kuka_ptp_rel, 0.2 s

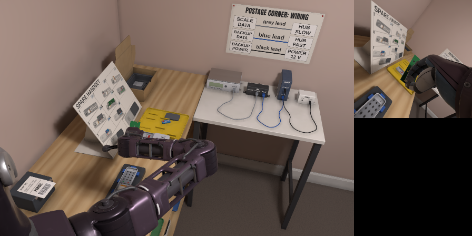R joints 66 78 -85 109 16 -63 95, 515 -429 205, 32 -19 -93, 74 -56 37, 15, tips 13 25 104, 20 53 105, 5 52 105, -9 36 47, -18 35 43. Torso joints 713. Base. Camera -299 -46 1003, 64 -47 -60, -57 -82 4

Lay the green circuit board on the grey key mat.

PTP_REL {A1 0.49, A2 -3.05, A3 -4.40, A4 2.01, A5 2.48, A6 -6.46, A7 7.05}
GRIP(0.0)
